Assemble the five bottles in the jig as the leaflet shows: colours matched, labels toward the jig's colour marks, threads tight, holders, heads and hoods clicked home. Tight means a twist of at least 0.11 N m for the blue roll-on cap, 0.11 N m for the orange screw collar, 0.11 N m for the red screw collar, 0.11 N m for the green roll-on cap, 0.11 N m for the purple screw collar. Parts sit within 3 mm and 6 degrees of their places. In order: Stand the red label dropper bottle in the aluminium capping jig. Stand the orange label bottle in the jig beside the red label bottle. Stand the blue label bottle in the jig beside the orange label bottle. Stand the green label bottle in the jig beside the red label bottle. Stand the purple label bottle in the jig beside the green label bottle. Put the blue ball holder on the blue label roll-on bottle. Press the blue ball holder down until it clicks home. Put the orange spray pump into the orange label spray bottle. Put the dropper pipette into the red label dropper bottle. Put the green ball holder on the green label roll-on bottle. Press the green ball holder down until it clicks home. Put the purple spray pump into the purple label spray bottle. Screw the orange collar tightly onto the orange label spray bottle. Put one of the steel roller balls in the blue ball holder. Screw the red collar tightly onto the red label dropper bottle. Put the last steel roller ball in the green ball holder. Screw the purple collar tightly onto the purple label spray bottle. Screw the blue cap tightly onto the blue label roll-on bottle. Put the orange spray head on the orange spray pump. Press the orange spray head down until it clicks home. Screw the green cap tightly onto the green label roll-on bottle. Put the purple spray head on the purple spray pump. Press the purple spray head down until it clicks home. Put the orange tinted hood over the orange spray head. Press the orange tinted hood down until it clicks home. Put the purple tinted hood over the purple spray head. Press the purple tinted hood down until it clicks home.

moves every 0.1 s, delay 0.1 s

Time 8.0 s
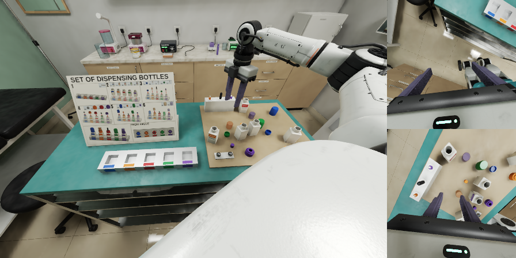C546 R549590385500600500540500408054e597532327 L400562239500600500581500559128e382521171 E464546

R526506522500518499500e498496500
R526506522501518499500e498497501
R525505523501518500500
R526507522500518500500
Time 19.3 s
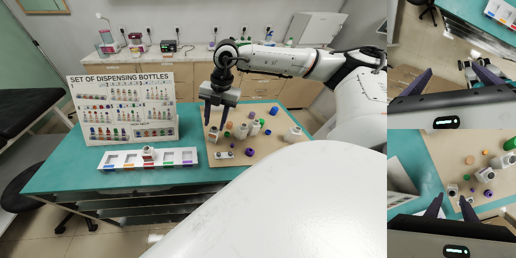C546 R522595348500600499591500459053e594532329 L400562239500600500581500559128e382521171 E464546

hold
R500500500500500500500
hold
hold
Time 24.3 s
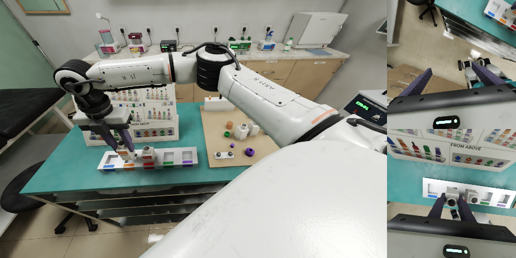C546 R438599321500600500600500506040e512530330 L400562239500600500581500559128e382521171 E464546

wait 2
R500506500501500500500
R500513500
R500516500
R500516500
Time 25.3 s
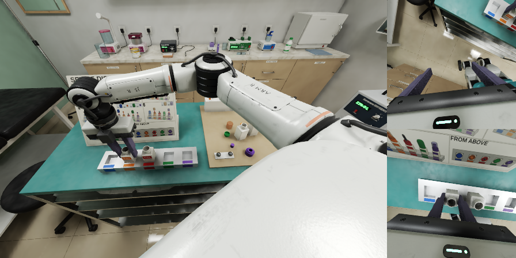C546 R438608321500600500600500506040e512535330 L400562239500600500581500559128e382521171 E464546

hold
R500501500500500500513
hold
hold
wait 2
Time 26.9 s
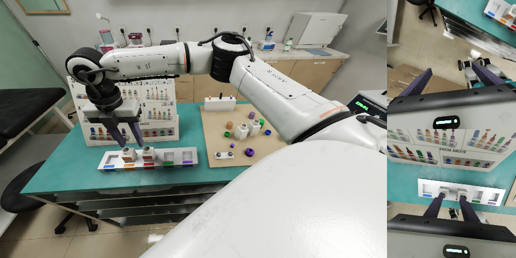C546 R454592325499600501600501504053e526526336 L400562239500600500581500559128e382521171 E464546

R554499514499503499500
R553500513499503499500
R553500513500503499500
R554501513500503499500
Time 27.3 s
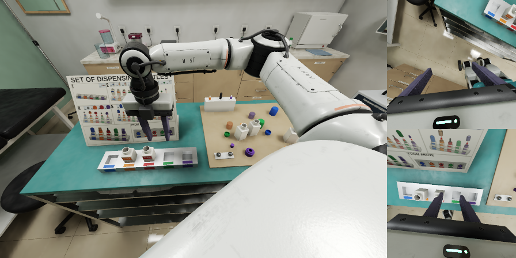C546 R474592330499600501600501500053e549526341 L400562239500600500581500559128e382521171 E464546

R554501512499503499500e554501497
R554501511499503499500
R554500511500503499500
R554500512500502499500
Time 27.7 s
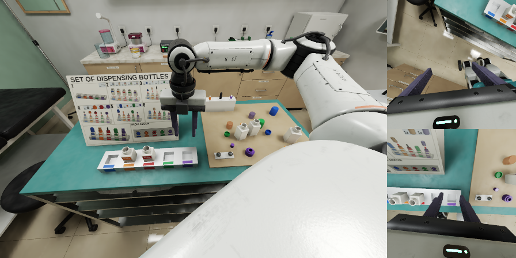C546 R498592335499600501600501495053e574528338 L400562239500600500581500559128e382521171 E464546

R553500512500502499500
R553501511499503499500
R554501510499503499500
R554500509500503499500
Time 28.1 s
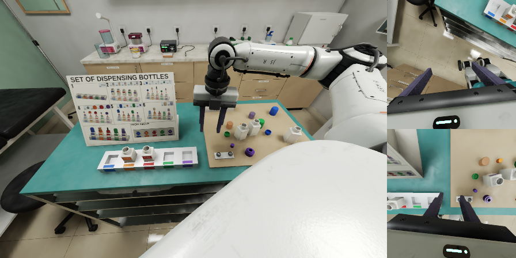C546 R522592340499600500600501491053e596532327 L400562239500600500581500559128e382521171 E464546

R554500509500503499500
R554500509500502499500
R554500509500502499500
R554501508500503499500
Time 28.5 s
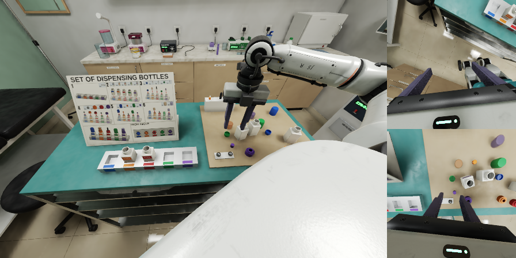C546 R546592344499600500599501488053e613536312 L400562239500600500581500559128e382521171 E464546

R553502508500503499500
R554502507500503499500e520512464
R554502506500503500500
R554503505500503500500
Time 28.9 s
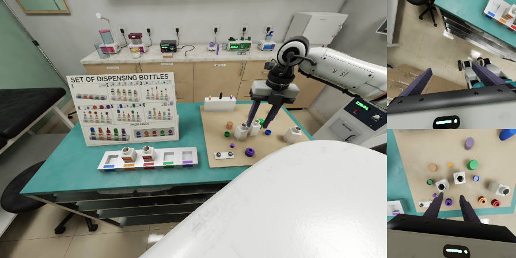C546 R573593348498600500598501483053e623541296 L400562239500600500581500559128e382521171 E464546

R555503504500503499500
R554503503500503499500
R554503503
R553503501500502499500e506495478
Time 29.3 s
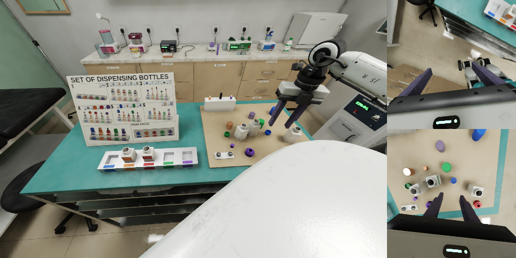C546 R594595349499600500598501479053e627543283 L400562239500600500581500559128e382521171 E464546

R550503500500503499500e505489481
R538502499501502499500e503491486
R524501499501501499500
R511500500
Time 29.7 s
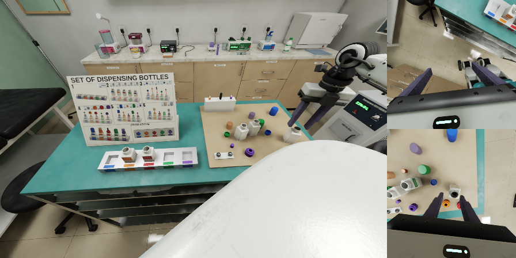C546 R612596349499600500597501476053e629540276 L400562239500600500581500559128e382522171 E464546

R503500500
hold
hold
hold
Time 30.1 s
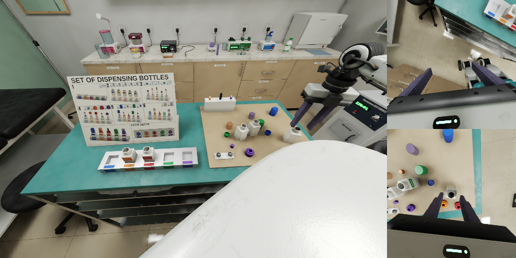C546 R612596349500600500597500476053e629540276 L400562239500600500581500559128e382522171 E464546

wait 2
R500507501500501500500
R499515502500502499500
R499523502
R500527501
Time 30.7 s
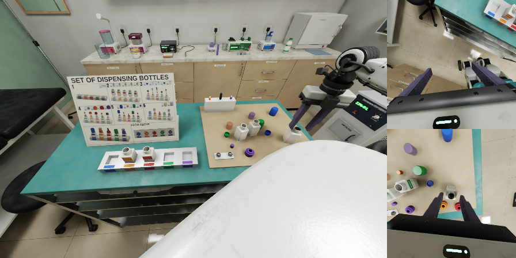C546 R612600349500600500597500475053e629540276 L400562239500600500581500559128e382522171 E464546

R501523500
R500515500
R500507500
R500502500
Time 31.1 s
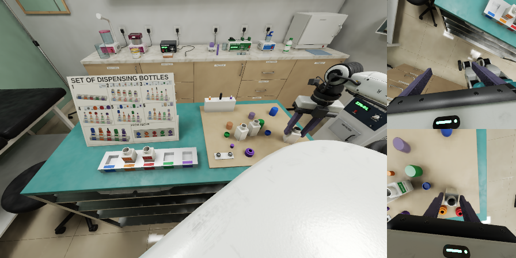C546 R612609349500600500597500475053e629540276 L400562239500600500581500559128e382522171 E464546

hold
R500500500500500500483
hold
hold
hold
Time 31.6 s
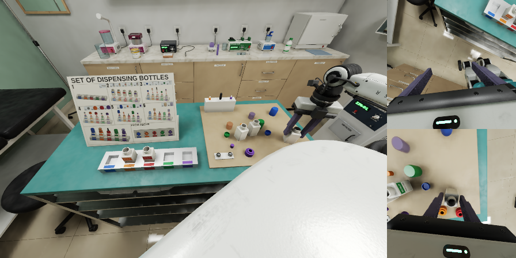C546 R612609349500600500597500475040e629540276 L400562239500600500581500559128e382522171 E464546

hold
hold
R500492500e500503500
R499481500e500503500
R496467499500501500500e500500501
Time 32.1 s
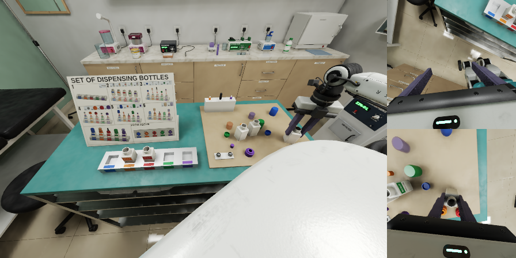C546 R612606349500600500597500475040e629540276 L399562239500600500581500559128e382521171 E464546

R491457497500502500500e500494503
R477460492499505500500e500486503 Le500500500
R463469488499507500500e499480503
R455476486500508500500e498478505
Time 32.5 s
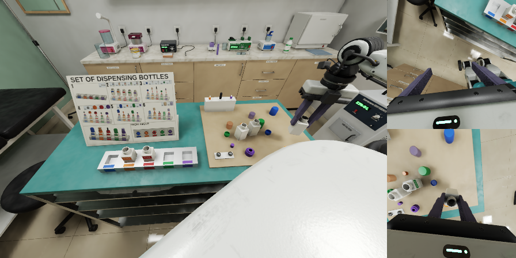C546 R605590347501600500595499469040e629534277 L399562239500600500581500559128e382521171 E464546

R452479486500509501500e497483509
R451481487499510501500e496487515
R450482488499510501500e494491522
R450482488499509501500e492500529
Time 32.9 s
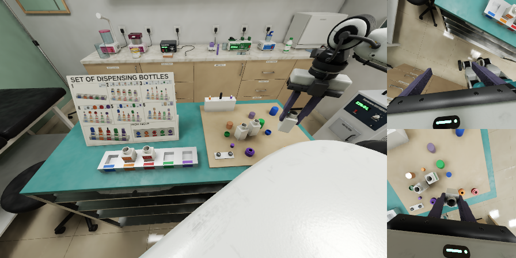C546 R581579340501600500589499455040e627528284 L400562239500600500581500559128e382521171 E464546

R450482489500509501500e489508536
R449485490500510501500
R448490490499510501500
R447495490499510501500
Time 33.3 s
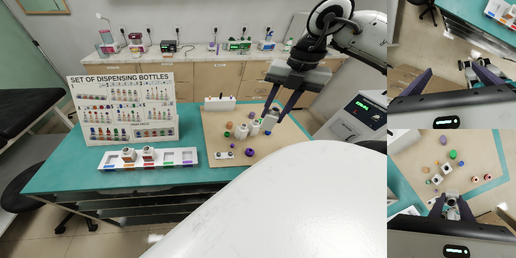C546 R561573336501600500583499444040e620532302 L400562239500600500581500559128e382521171 E464546

R447498491500510501500
R447500492500510501500
R446500492500510501500
R446500492500510501500e450506542
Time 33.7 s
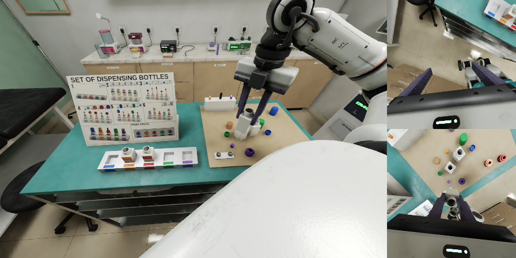C546 R535572331500600500572500431040e602537323 L400562239500600500581500559128e382521171 E464546

R446500493500511500500e452495533 Le500500501
R446500493500511501500e454485526 Le500500501
R446500493500510501500e456479520
R446500494500510501500e455477516
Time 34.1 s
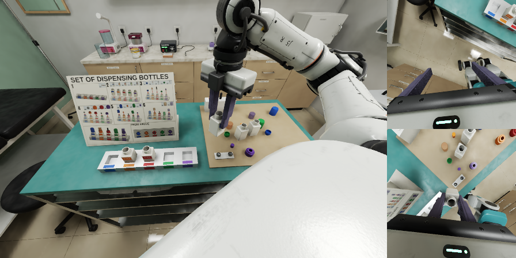C546 R511572328501600500560499420040e580532336 L400562239500600500581500559128e382521171 E464546

R446499494500510501500e455474511
R446500494500510501500e454479508
R446501495500510502500
R446504496500510502500
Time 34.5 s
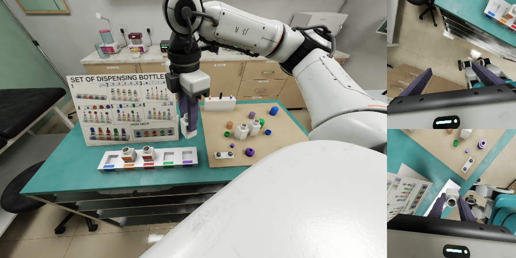C546 R490572326501600500549499413040e558523340 L400562239500600500581500559128e382521171 E464546

R447508496500510501500
R446510496500509501500
R446510496501509501500
R447511496501510501500
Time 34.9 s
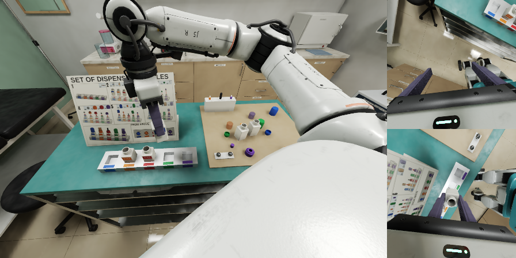C546 R467576323501600500536499407040e535523338 L400562239500600500581500559128e382521171 E464546

R447511496500510502500
R447511497500510502500
R447512498500509501500
R448516498500509501500
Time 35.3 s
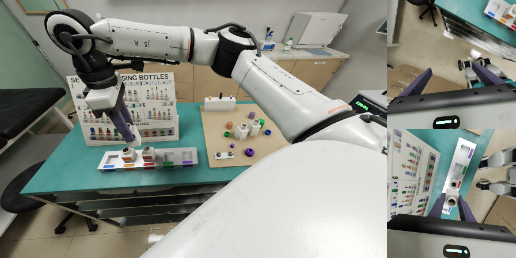C546 R441581321502600500520499402040e514524330 L400562239500600500581500559128e382521171 E464546

R451522498500509502500
R459532499501507502500
R469537500501506501500
R478532500500504501500
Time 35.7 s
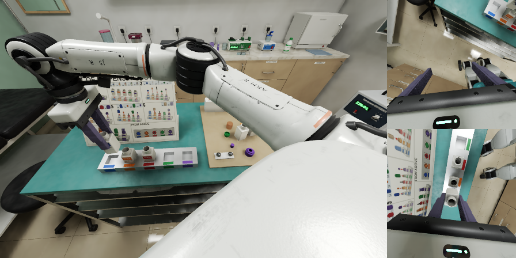C546 R423593320501600500508500400040e497530318 L400562239500600500581500559128e382521171 E464546

R486521501500502501500
R494511502500501501500
hold
hold
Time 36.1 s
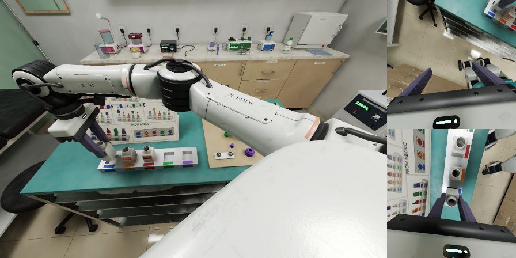C546 R419599320500600500506500400040e494533315 L400562239500600500581500559128e382521171 E464546

R500500500
hold
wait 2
R500506498
R500512497
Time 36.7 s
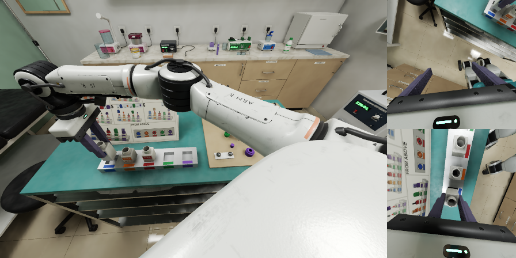C546 R419600320500600500506500400040e494534315 L400562239500600500581500559128e382521171 E464546

R500515498
R500516499
R500515500
R500513500
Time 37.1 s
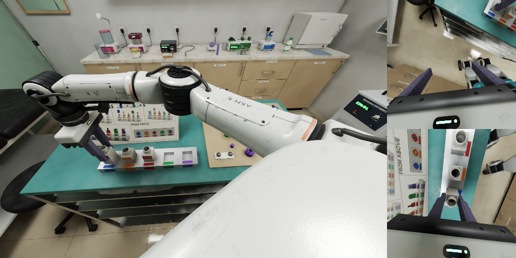C546 R419607319500600500506500400040e494537315 L400562239500600500581500559128e382521171 E464546

R500507500
hold
hold
R500500500500500500513
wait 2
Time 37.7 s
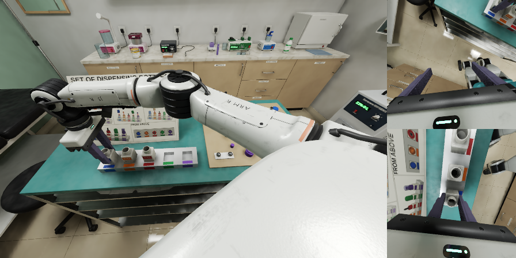C546 R419608319500600500506500400040e494538315 L400562239500600500581500559128e382521171 E464546

hold
hold
hold
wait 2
R502492501
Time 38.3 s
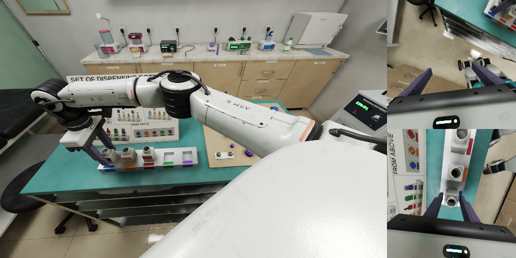C546 R419608319500600500506500400053e494538315 L400562239500600500581500559128e382521171 E464546

R507483501
R518473503
R530468505500499500500
R542474507
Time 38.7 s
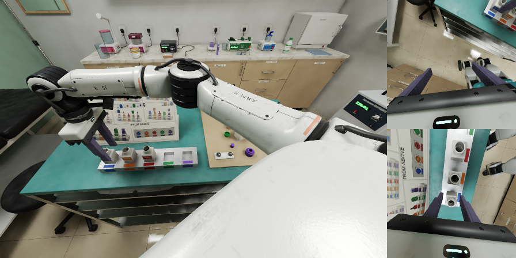C546 R429596321500600501507501400053e502532323 L400562239500600500581500559128e382522171 E464546

R550485508
R554494508499499499500
R555498509
R555500509499499499500
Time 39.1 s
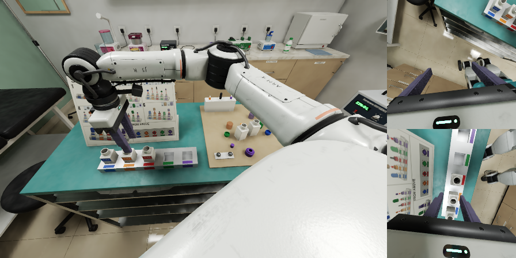C546 R452594325499600501508501400053e524530336 L400562239500600500581500559128e382522171 E464546

R555500510e553498515
R555500510499499499500e555499511
R554500510e555501507
R554501511499499499500e553501502
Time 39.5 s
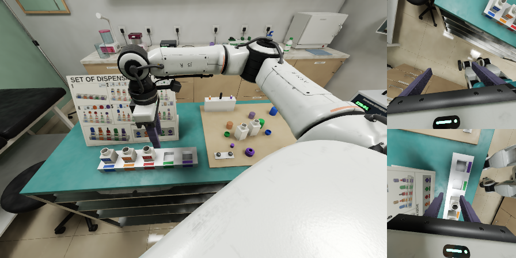C546 R476593330499600500509500400053e548530341 L400562239500600500581500559128e382522171 E464546

R554501511 Le500500500
R555501512500499499500
R555500513
R554501512499499499500
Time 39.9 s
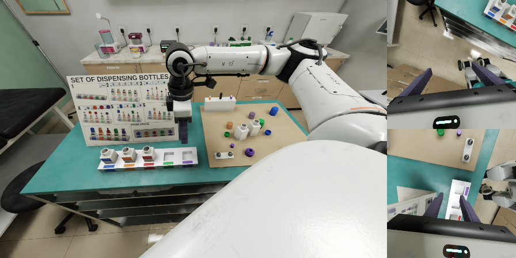C546 R500594335499600501511501401053e573531338 L400562239500600500581500559128e382521171 E464546

R553500513
R553500514500499499500
R553500515
R553501516500499499500
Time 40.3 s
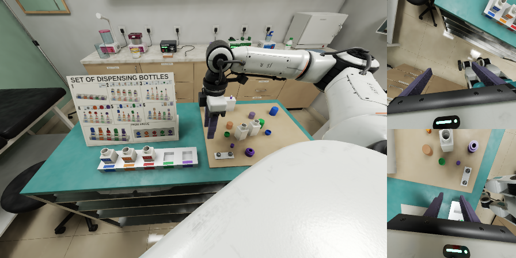C546 R521594341499600500512500401053e595534328 L400562239500600500581500559128e382521171 E464546

R553502516
R552502517500499499500
R552502518
R551502520
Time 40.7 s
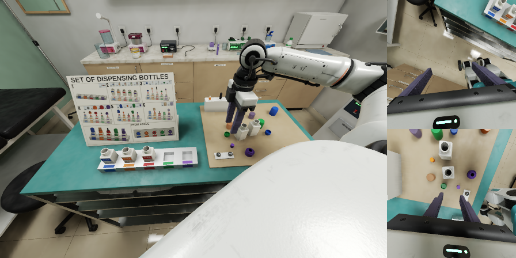C546 R544594348499600500514500401053e611536314 L400562239500600500581500559128e382521171 E464546

R550502521500499500500
R549502521
R546501521500499499500
R535501517e506503491
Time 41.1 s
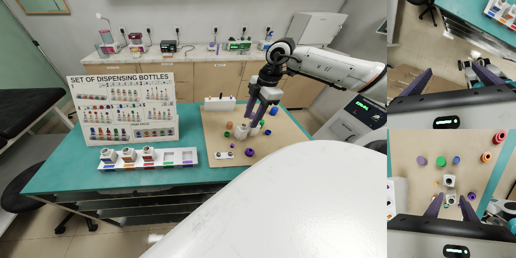C546 R568595359499600499515500401053e618536304 L400562239500600500581500559128e382521171 E464546

R522501512e503503495
R510500506e501502498
hold
hold
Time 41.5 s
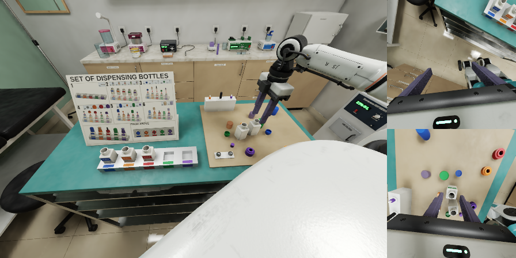C546 R572594361500600500515500401053e619536303 L399561239500600500581500559128e382521171 E464546

hold
hold
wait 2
R499507500
R499515500500501500500
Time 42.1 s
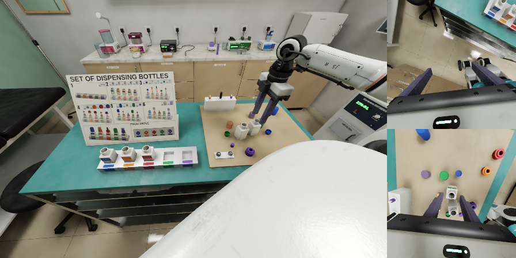C546 R571596361500600500515500401053e619536303 L400561239500600500581500559128e382521171 E464546

R500523500
R501527500
R500523499
R500515500
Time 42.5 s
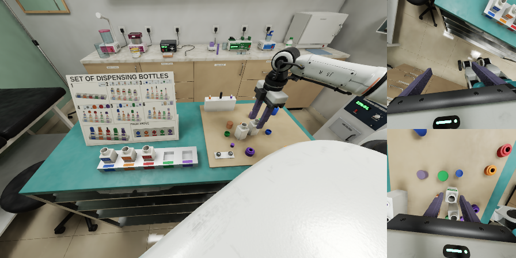C546 R571606361500600500514500401053e619536303 L400561239500600500581500559128e382521171 E464546

R500507500
R500502500
hold
R500500500500500500483
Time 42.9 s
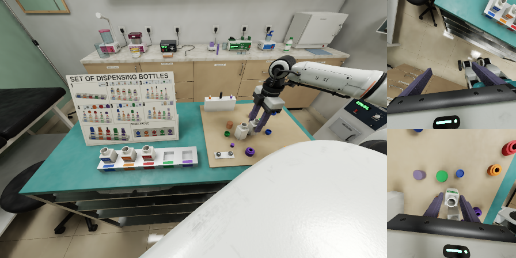C546 R571608361500600500514500401053e619536303 L400561239500600500581500559128e382521171 E464546

hold
hold
hold
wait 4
R499492500
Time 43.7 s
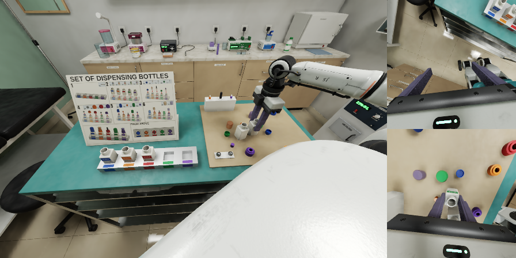C546 R571608361500600500514500401040e619536303 L400561239500600500581500559128e382521171 E464546

R498481499500501500500
R495466498500503500500
R490454496500505500500
R483451494500508500500
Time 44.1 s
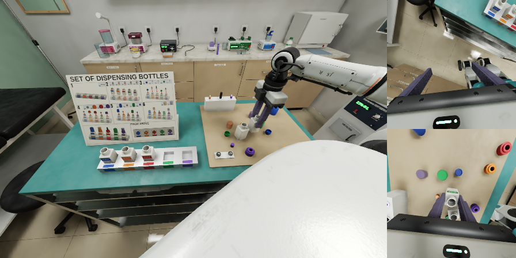C546 R570597360500600500511500401040e619536304 L400561239500600500581500559128e382521171 E464546

R477457491500511500500
R470474488500514500500
R464490486499517500500
R461498485499519500500
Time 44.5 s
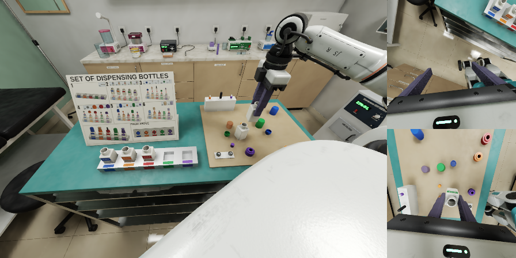C546 R556581355500600500489500401040e614535311 L400561239500600500581500559128e382521172 E464546

R461500486500519500500e485495519
R461501485500519500500e483494518
R461503485500519501500e482494519 Le501498499
R461505485500520501500e480495519
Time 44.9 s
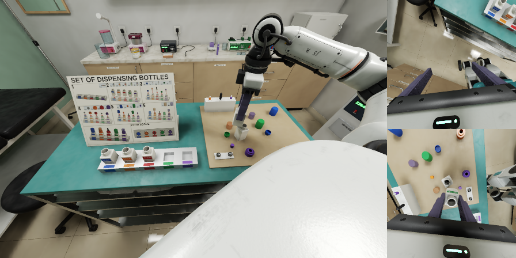C546 R539583348501600501461501408040e606534320 L400562239500600500581500559128e382521171 E464546

R462506485500520501500
R462508485499519501500
R461508485500519501500
R461508485500519500500
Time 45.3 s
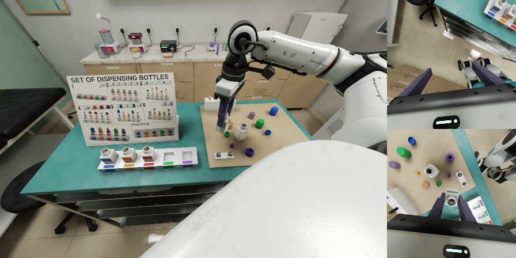C546 R522586341500600500436500424040e595533329 L400562239500600500581500559128e382521171 E464546

R461508485500519500500
R461508486500519501500e468495516
R462509486500519501500
R462509485500520501500
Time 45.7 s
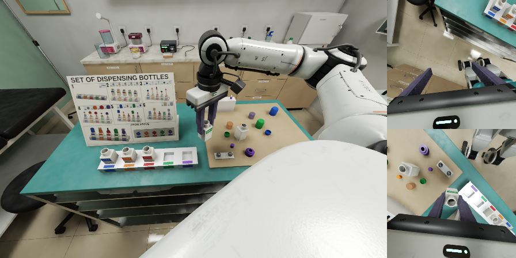C546 R505590335500600500416501445040e579531336 L400562239500600500581500559128e382521171 E464546

R461511485500520501500
R461512485500519501500
R462511485500519500500
R463511486500519500500
